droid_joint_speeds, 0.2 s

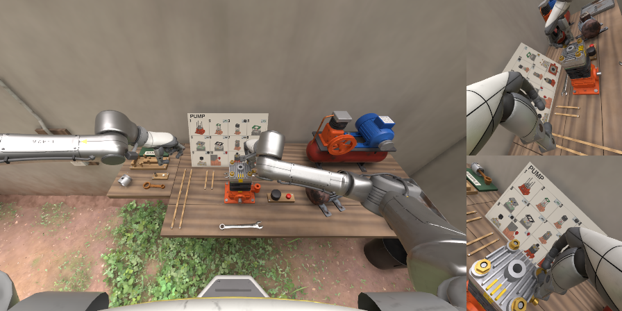R joints 43 38 -63 119 22 -81 66, 589 -69 218, 0 0 -100, 97 25 0, 1, tips 18 39 123, 19 63 123, 7 48 68, -11 46 61. L joints 65 80 -86 129 61 -32 24, 549 234 278, 0 0 -100, -61 79 0, 13, tips 16 -30 122, 18 -72 123, 7 -47 80, -11 -43 71. Torso joints 846. Base. Head 0 49. Camera 133 0 782, 66 0 -75, 0 -100 0

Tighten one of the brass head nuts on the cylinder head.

[-0.05, -0.23, 0.04, -0.05, -0.25, -0.55, 0.53, 1.00, 0.000, 0.000, 0.000, 0.000, 0.000, 0.000, 0.000, 0.000, 0.000, 0.000, 0.000, 0.000, 0.00, 0.00, 0.00, 0.00, 0.00, 0.00, 0.00, 0.87, 0.000, 0.000, 0.000, 0.000, 0.000, 0.000, 0.000, 0.000, 0.000, 0.000, 0.000, 0.000, 0.000, 0.000, 0.000, 0.00, 0.00, 0.00]
